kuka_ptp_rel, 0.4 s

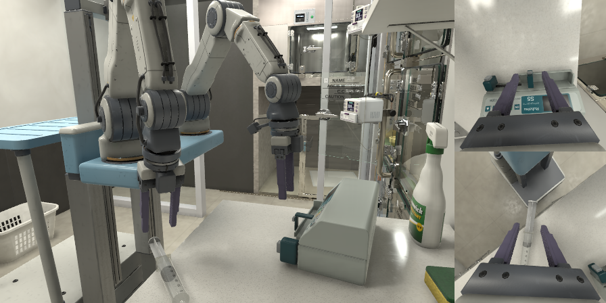R joints 38 18 145 -1 32 6, 429 -306 94, -21 15 -97, 69 73 -3, 46. L joints -37 36 100 -2 41 30, 654 -88 110, 5 0 -100, 15 99 0, 50. Torso joints 804. Camera 763 -817 375, -33 92 -22, 94 33 -2

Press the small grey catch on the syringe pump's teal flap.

R: PTP_REL {A1 0.30, A2 1.07, A3 -0.24, A4 0.29, A5 -0.41, A6 0.13}
L: PTP_REL {A1 0.02, A2 0.80, A3 -0.35, A4 -0.03, A5 -0.44, A6 0.01}
